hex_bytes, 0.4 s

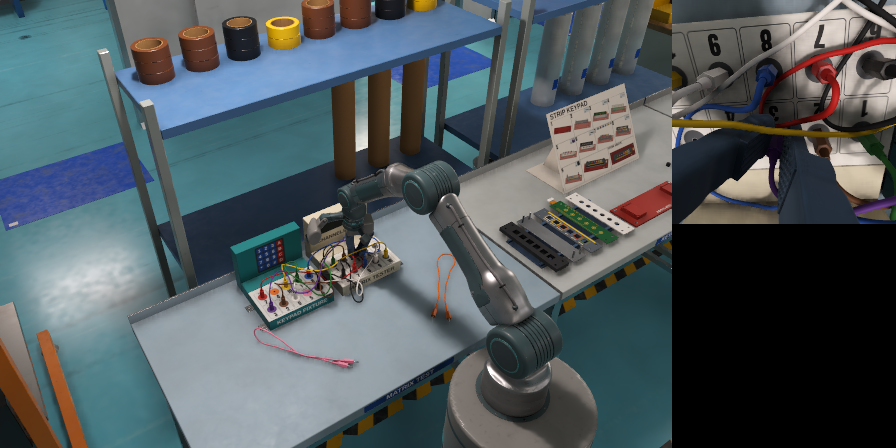R 13 1289 1452, -2 100 9, -98 0 -20, 11. Base. Camera 1347, -2 63 78, 100 3 0

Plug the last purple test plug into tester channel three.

8028087F17FD7F57FEB75800800800
